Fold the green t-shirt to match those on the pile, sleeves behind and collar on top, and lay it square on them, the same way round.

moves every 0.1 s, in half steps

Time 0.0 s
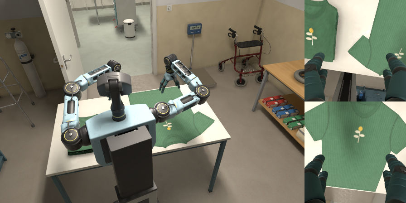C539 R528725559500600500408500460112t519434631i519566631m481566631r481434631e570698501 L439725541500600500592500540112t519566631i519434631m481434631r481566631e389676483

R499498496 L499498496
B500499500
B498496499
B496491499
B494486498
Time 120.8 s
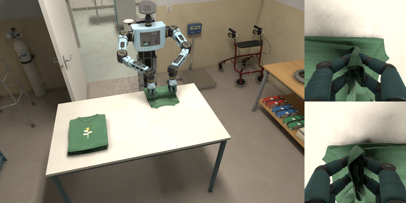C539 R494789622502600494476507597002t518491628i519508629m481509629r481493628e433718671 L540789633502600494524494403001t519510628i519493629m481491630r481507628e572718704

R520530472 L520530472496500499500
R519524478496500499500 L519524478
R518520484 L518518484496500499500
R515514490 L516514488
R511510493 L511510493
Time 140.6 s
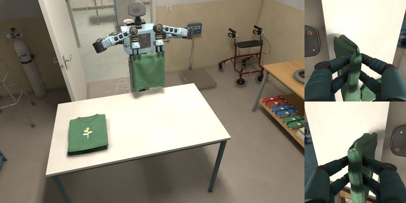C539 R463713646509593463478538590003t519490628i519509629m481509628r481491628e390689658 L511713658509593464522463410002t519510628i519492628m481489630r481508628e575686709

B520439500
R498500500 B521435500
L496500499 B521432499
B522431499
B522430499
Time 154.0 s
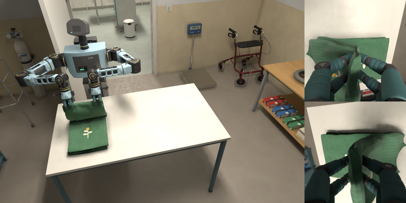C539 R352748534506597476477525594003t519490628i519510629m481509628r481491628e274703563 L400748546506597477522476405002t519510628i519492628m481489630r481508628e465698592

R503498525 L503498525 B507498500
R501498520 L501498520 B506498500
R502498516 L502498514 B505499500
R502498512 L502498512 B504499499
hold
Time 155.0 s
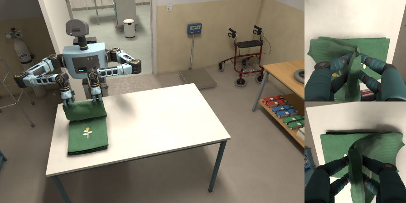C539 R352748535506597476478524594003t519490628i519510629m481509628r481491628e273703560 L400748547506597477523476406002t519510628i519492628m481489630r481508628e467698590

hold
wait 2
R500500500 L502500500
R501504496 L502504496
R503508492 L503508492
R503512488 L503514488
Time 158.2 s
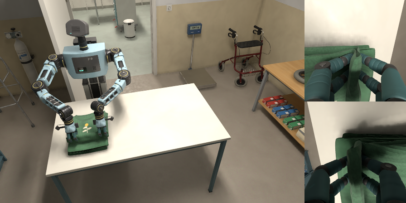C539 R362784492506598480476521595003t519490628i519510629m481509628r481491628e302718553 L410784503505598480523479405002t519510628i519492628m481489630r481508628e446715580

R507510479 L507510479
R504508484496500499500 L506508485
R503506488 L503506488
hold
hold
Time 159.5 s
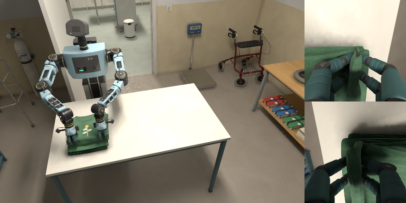C539 R364786487506597478477522595004t518490628i519509629m481509628r481491628e307719553 L411786499505598478523478405002t519510628i519492628m481489630r481509629e441716579

R501500490498500500500t500513494i500478488m500479489r500521489 L503500490498500500500t499488495i500521488m500524486r500478488
R504494486496500499500t500501500i500495498m500496499r500505499 L503494488496500498500t500499501i500504498m500507497r500496498
R504492486494500499500t500493503i500508502m500508503r500492503 L506492487494500497500t500507503i500491502m500494501r500508502
R503492490494500497500t500489502i500513502m500513502r500488502 L503492490492500497500t500511503i500486503m500489502r500513503
R503492492492500497500t500489501i500513502m500514502r500487501 L503492492492500499500t500511502i500485503m500488502r500513502
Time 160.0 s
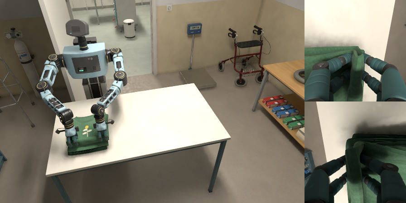C539 R364785485506597476477524594016t518483631i519515630m481515630r481485631e309718553 L412785496506597476523475406014t519517631i519486630m481485630r481515630e440716578

R501492496492500497500t500492500i500512501 L502492496492500499500i500486502m500489501
R501490496490500499500t500495500i500512501r500494500 L502490496490500499500t500505500i500487500m500489500r500506500
R503490494490500499500t500495500i500513500m500506500r500495500 L503490494490500497500t500504500i500492500m500489500r500504500e502490498
R503490492490500499500t500497500m500504500e500492498 L503490492490500497500t500504500i500497500m500490500r500504500
R503490490490500497500t500495500i500510499m500506500r500494500 L503490490490500497500t500506500i500498500m500495500r500506500
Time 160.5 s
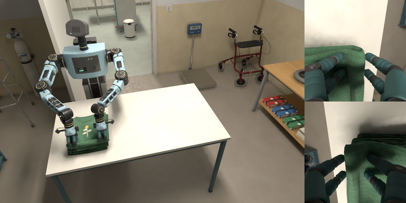C539 R365783483507595470477531592043t518473631i519532631m481526631r481474631e307718553 L413783494507595470522469408039t519526631i519471631m481470631r481526631e442715578

R502488488490500497500r500496500 L503488488490500499500m500498500
R503488488490500497500t500494500i500503500m500506500r500494500 L503490490490500499500t500506500i500496500m500498500r500506500
R503488488490500497500t500496500i500499500 L503488488490500499500
R503488490490500497500i500497501 L503488490490500497500m500499500
L503490492
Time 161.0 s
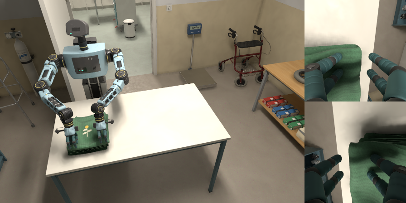C539 R365781480509593464478537590053t518467631i519536631m481533631r481467631e306717552 L413781491509593464522463410050t519533631i519467631m481467631r481533631e443714578

R500494498
R500496500498500500500i500499500 L500496500498500500500
hold
hold
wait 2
R499492504t500498500i500501500m500502500r500498500 L501490506t500501500i500498500m500498500r500502500
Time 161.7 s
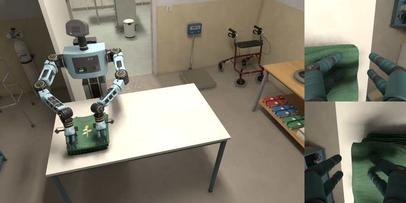C539 R365781479510592462478539590051t518467631i519534631m481533631r481467631e306717552 L413781491509592462522461410050t519533631i519467631m481467631r481533631e443713578

R497482506t500496500i500503500m500504500r500496500 L501482508t500504500i500496500m500496500r500504500
R497470508m500504500 L501470510
R495460511t500495500i500506500m500506500r500494500 L500462512t500505500i500495500m500495500r500505500
R490452513502500500500t500496500 L502454514502500500500t500504500i500495500m500496500r500505500
R488444517t500495500i500506500m500506500r500494500 L504446519t500505500i500494500m500494500r500506500
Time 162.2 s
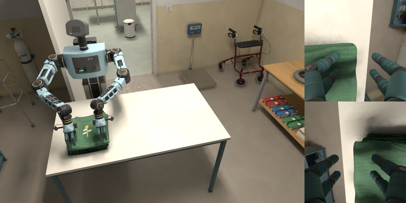C539 R364774480510592463478538590063t518461631i519539631m481539631r481461631e303714552 L414774492509592462522461410062t519539632i519461631m481461631r481539631e446711579

R484440518t500496500i500505500m500505500r500495500 L505440523504500501500t500504500i500495500r500505500
R481436522504500502500t500495500i500505500m500506500r500494500 L506438529t500505500i500494500m500494500r500506500
R474434527t500496500i500504500 L510436535504500502500t500504500
R468432532506500503500t500495500i500506500m500505500r500495500 L515434542506500503500t500505500i500494500m500494500r500506500
R457432539508500501500t500496500m500504500r500496500 L519432553
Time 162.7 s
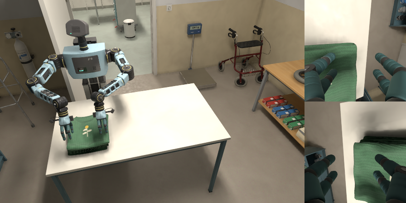C539 R360761485509593465478536590077t518454631i519546631m481546631r481454631e296709552 L416761498508593465522464410076t519546632i519454631m481454631r481546631e453705581

R448432544508500501500t500495500i500506500m500505500r500495500 L522432561508500501500t500505500i500495500m500495500r500505500
R439432549508500501500m500504500e440468515 L527432570508500501500e551462531
R433432552510500503500t500495500i500505500m500505500r500495500 L531434574510500501500t500505500i500495500m500495500r500505500
R428434555510500503500m500504500r500496500 L532434579510500503500
R426438557512500503500t500495500i500505500m500506500r500494500 L534438583512500503500t500505500i500495500m500494500r500506500
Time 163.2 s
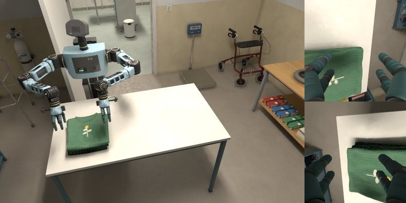C539 R347747495508595470477531592089t518447631i519552631m481552631r481448631e282703556 L421748513507595469523468408088t519552632i519448632m481448631r481552632e465698588

R428442557512500503500m500504500 L534442583512500503500
R428446555512500503500t500495500i500506500m500506500r500494500 L534446581512500502500t500506500i500494500m500494500r500506500
R431452552510500503500t500496500 L533450577512500502500t500504499
R433456550510500503500t500494500i500506500m500506500r500494500 L531454574512500502500t500505499i500494499m500495499r500505499
R436460546510500503500t500496500r500496500 L527460572510500501500m500496500
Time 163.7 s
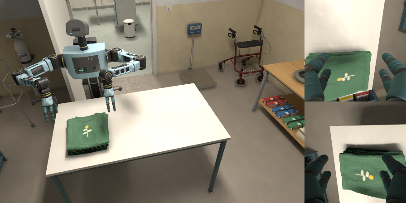C539 R333737506506597476477525594104t518440631i519560631m481560631r481440631e270700563 L428737528506597476523475406102t519559631i519441631m481441631r481559631e475694598

R440464545510500503500t500496500i500504500m500505500r500495500 L526464568510500501500t500505500i500495500m500495500r500505500
R444470541510500501500i500503500m500503500r500497500 L524468564510498501500i500496500r500504500
R449472538508500501500t500497500i500504500m500503500r500497500 L523472557t500504500i500496500m500496500r500504500
R454478532508500501500m500502500r500498500 L520476551508500503500
R460482529506500503500t500497500m500502500r500498500 L517480542506500503500t500502500i500498500m500498500r500503500
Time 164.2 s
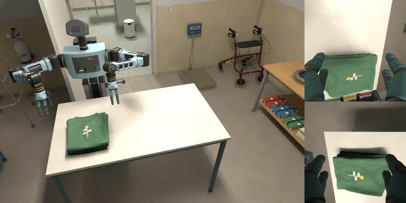C539 R322731513505598481477520595112t518435631i519565631m481565631r481435631e262698569 L433731540505598480523480405112t519565631i519435631m481435631r481565631e481693606

R469486524506500503500i500501500 L514484536506500501500r500502500
R477488519t500499500m500501500r500499500 L511490528506500501500i500499500m500499500
R486492512 L508494519
hold
hold
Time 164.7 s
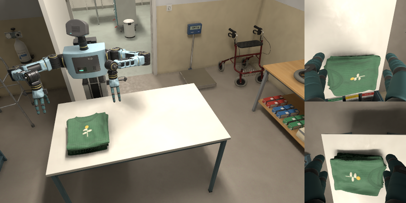C539 R318729516504598483476517596112t518434631i519566631m481566631r481434631e259698572 L434730545504599483523483404112t519566631i519434631m481434631r481566631e483692609

hold
R500500502
hold
R498500502
R498500502 L498498502
hold
R500500502
L500500502
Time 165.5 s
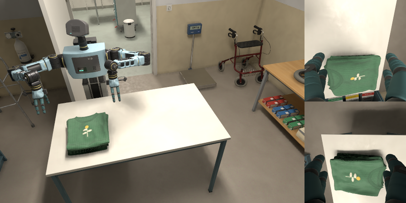C539 R318730516504598483476517596112t518434631i519566631m481566631r481434631e259698572 L434729545504599483523483404112t519566631i519434631m481434631r481566631e483692609

hold
hold
hold
hold
hold
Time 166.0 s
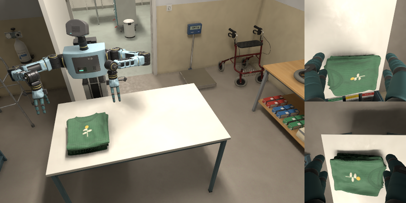C539 R318730516504598483476517596112t518434631i519566631m481566631r481434631e259698572 L434730545504599483523483404112t519566631i519434631m481434631r481566631e483692609

done
